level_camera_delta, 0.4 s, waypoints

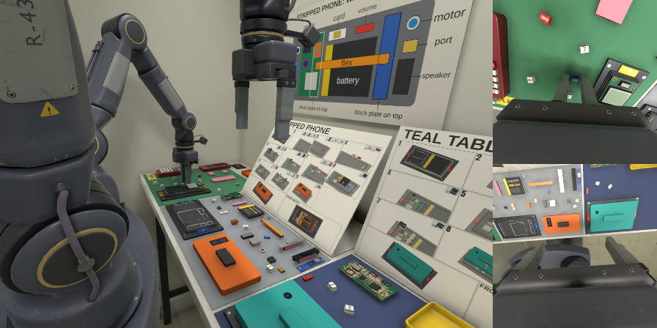R 23 53 413, 0 100 0, 50 0 -87, 110. L -224 329 907, -1 100 0, 68 0 -73, 21. Base. Camera 348, 1 28 96, 100 -3 0

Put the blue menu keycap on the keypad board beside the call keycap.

R500500500500500500500 L501500500500500500489 B500500500
